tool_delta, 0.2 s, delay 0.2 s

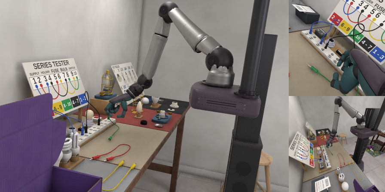R -109 416 1389, -10 98 -17, -99 -12 -5, 9, tips 17 30 106, 18 65 108, 7 44 75, -10 40 66, -21 39 59. Base. Camera 506, 2 21 98, 100 -9 0

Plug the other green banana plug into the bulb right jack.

R518500531508520519501t500500500i500500500m500500500r500500500l500500500 B500500500
